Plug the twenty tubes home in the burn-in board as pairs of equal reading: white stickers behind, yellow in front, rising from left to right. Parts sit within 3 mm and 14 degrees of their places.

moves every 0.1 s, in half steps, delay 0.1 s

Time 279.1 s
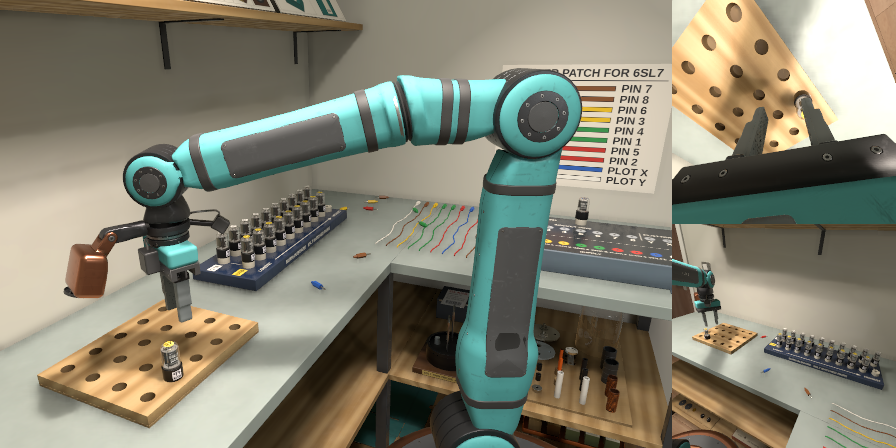C519 R433599426500600501564501423042

R492506457
hold
R500498497
hold
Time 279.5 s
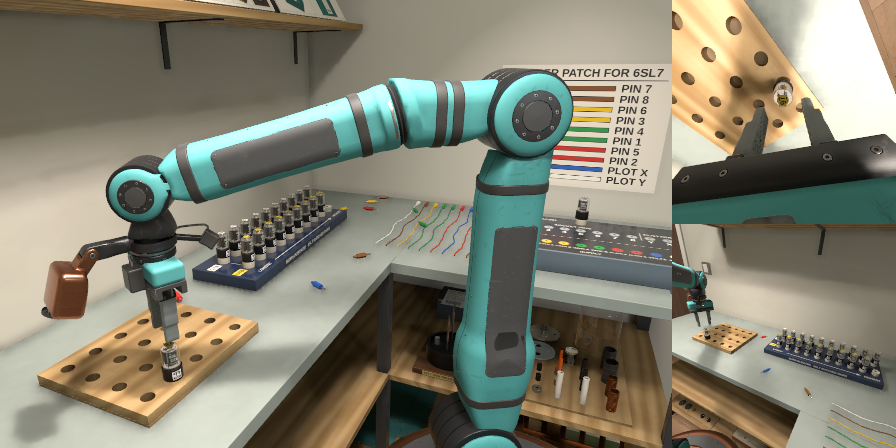C519 R431600418500600500564500423042

hold
hold
hold
R501498502
R501498504
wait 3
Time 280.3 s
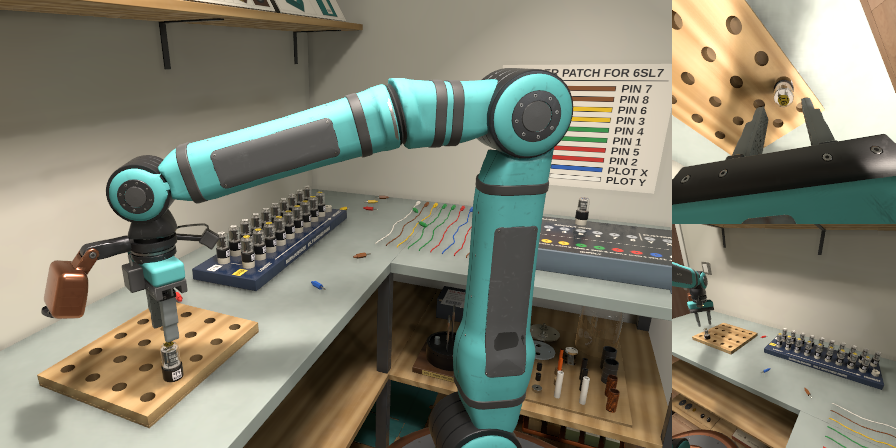C519 R431601418500600500564500423042

R503528500
R503556500500502500500
R500568500
R500556500
